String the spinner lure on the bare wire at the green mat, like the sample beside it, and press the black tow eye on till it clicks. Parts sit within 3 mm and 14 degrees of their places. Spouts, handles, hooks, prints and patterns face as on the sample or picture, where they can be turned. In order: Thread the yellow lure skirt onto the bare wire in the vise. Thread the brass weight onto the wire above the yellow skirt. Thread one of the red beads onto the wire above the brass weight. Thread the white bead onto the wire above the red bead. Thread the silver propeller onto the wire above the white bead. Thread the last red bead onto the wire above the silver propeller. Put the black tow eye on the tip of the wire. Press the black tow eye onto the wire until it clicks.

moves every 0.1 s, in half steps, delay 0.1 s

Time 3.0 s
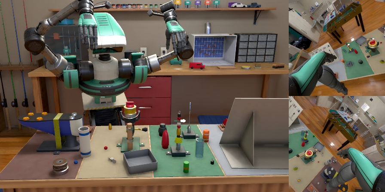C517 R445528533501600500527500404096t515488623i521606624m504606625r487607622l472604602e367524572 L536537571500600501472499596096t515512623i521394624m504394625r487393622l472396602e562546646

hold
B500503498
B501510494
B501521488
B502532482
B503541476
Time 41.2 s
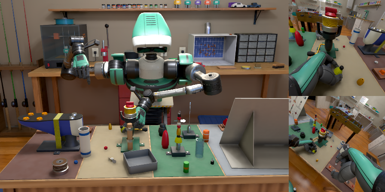C517 R430575567517598504521500402017t515524624i515570626m507543574r490540566l479539559e383578649 L475632544430571486481500598011t515472624i516437626m507455563r490458556l478458550e586580567

hold
hold
L500500500
hold
Lt501493498i501507498
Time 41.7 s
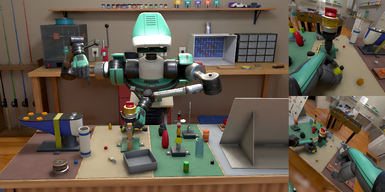C517 R430575567517598504521500402017t515524624i515570626m507543574r490540566l479539559e383578649 L475632544431571486481500598011t515472624i516437626m507455563r490458556l478458550e586580567

Lt500499500i500501500
Lt500501500i500499500
Lt500501500i500498500
Lt500502500i500498500
Lt500502500i500498500
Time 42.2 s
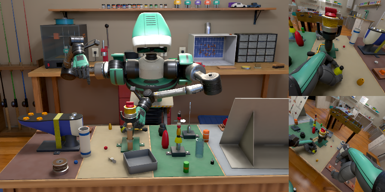C517 R430575567517598504521500402017t515524624i515570626m507543574r490540566l479539559e383578649 L475632544431571486481500598014t515474625i515435626m507455563r490458556l478458550e586580567

Lt500507500i500492500m500501504r500502502l500501501
Lt500509500i500489499m500502507r500502506l501502505
Lt500506500m500502508l500501504
Lm499500506l501501506
Lm499500504r500500502
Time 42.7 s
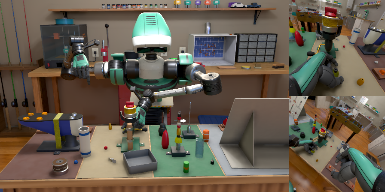C517 R430575567517598504521500402017t515524624i515570626m507543574r490540566l479539559e383578649 L475632544431571486481500598026t515482625i515425625m507457569r490460561l478460554e586580567

Lr500500502l501501504
Lm500500502r500500502l500500502
Lr500500502
Lr500500502
Lr500500502
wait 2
L500498502502500496500
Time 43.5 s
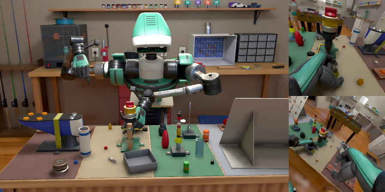C517 R430575567517598504521500402017t515524624i515570626m507543574r490540566l479539559e383578649 L475632544431571486481500598028t515483625i515423625m506457574r490460566l478461559e586580567

L502494502502502490500t500497500i500501500
L502490504502504482500t500495500i500504500
L504488504502506474500t500495500
L504486504504508470500t500495500i500504500
L506484504506508466500t500496500i500504500e474450496
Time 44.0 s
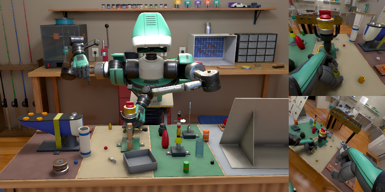C517 R430575567517598504521500402017t515524624i515570626m507543574r490540566l479539559e383578649 L476631545440580490484501599021t515478625i516427625m506457574r490460566l478461559e584576566

L506484506506506468500e472452498
L504486506504506470500t499500500i500501500
L504490504502506478500t500495499i500503500m500500499r500500499
L502494502502504484500t500499500i499500500m500499500r501500500
L502496502t500498500i499501500m500499500
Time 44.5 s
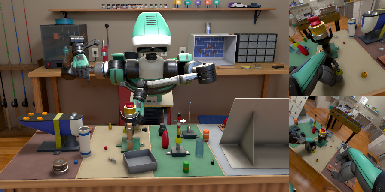C517 R430575567517598504521500402017t515524624i515570626m507543574r490540566l479539559e383578649 L478628546460592496489500599015t515473624i516430625m506457574r490460566l478461559e578566565

Lt500502500i500501500m500500501r500500501
Li500502500
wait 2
L500500498
L500500496t500498500i500502500
L500498496500500498500t500496500i500504500
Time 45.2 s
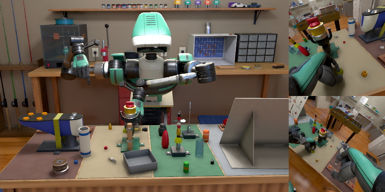C517 R430575567517598504521500402017t515524624i515570626m507543574r490540566l479539559e383578649 L478628546462593496490500599016t515475624i515432625m506457575r490460566l478461559e577565565

Lt500496500i500504500
Lt500496500i500505500
Lt500496500i500505500
Li500505500
Lt500496500i501505500
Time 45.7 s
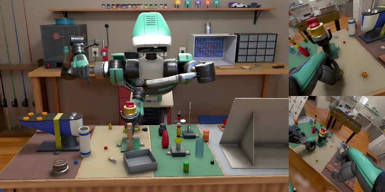C517 R430575567517598504521500402017t515524624i515570626m507543574r490540566l479539559e383578649 L478628546463593496490500599007t515469624i515437625m506457575r490460566l478461559e577565565

Lt500496500i501505500
Lt500496500i501505500
Lt500498499i500503499r500500499
Lt501494498i501507497m500500498r500500498l501500499
Lt501489496i501511495m500500497r500500497l501500497
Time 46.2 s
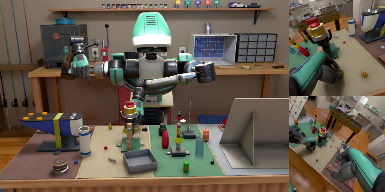C517 R430575567517598504521500402017t515524624i515570626m507543574r490540566l479539559e383578649 L478628546463593496490500599002t515467625i516442626m506457575r490460566l478461559e577565565

Lm500500497r500500497
Lt501489497m500500497r500500497l501500497
Li502510497m500500497r500500497
Lm500500497r500500497l500500498
Lm500500497r500500497l500500498
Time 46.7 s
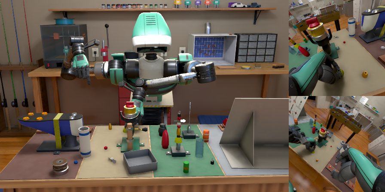C517 R430575567517598504521500402017t515524624i515570626m507543574r490540566l479539559e383578649 L478628546463593496490500599001t515466624i516443625m506456570r490460562l479461555e577565565

hold
L500498500m500500497r500499497l500499498
L500494500
L502486500m500500497l500499498
L502476500
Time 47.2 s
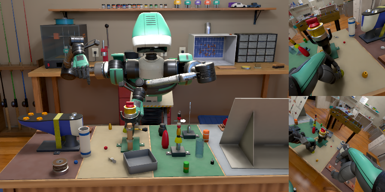C517 R430575567517598504521500402017t515524624i515570626m507543574r490540566l479539559e383578649 L478627546463593496490500599001t515466624i517443625m506456566r490460558l479460552e577565565

L514464498m500499498r499499499l500499499
L534452494500504500500e544474513
L562444489500506500500e574468523
L580438485500508502500t502489497m500500499r500498499e596474533
L592438483500508500500e605478543
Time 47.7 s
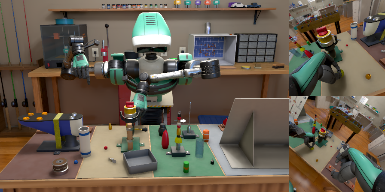C517 R430575567517598504521500402017t515524624i515570626m507543574r490540566l479539559e383578649 L485618545463593497491500600002t515466624i517443625m506455564r490459557l478459551e585560568

L596436481500510500500e605484553
L594434481500510500500e599490559
L594436483500508500500e591496563
L594436483500508500500e585498567
L594434481500510500500
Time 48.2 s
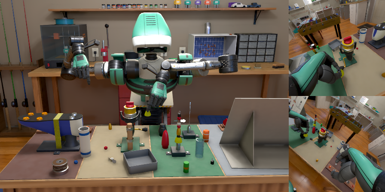C517 R430575567517598504521500402017t515524624i515570626m507543574r490540566l479539559e383578649 L508603540463593500499500600002t516465624i517442625m506455563r490457556l478458551e610557581

L594434481500510500500
L594436481500508500500
L594436481500508498500
L596436481500510498500
L594436481500510500500
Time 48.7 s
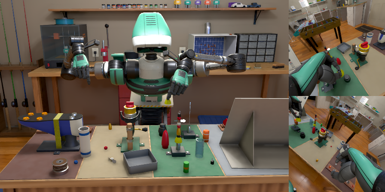C517 R430575567517598504521500402017t515524624i515570626m507543574r490540566l479539559e383578649 L532586536462593502506500600001t516465624i517442625m506455563r490457556l478458551e627559597

L594436481500508500500e523502544
L590446483500508500500
L582462485500508498500
L566494487500506498500
L546528491500504500500
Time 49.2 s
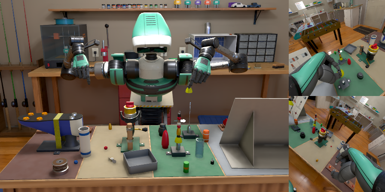C517 R430575567517598504521500402017t515524624i515570626m507543574r490540566l479539559e383578649 L556572531463593505514500599001t516465624i517442625m506455563r490457556l478458551e633562609

L526546494
L512546498500502500500
L504532500
L500516500
hold
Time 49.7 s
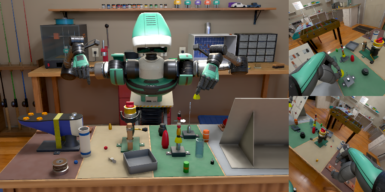C517 R430575567517598504521500402017t515524624i515570626m507543574r490540566l479539559e383578649 L562581530463593506516500599001t516465624i517442625m506455563r490457556l478458551e635566613

hold
hold
hold
L486500502
L474502502
L466504504
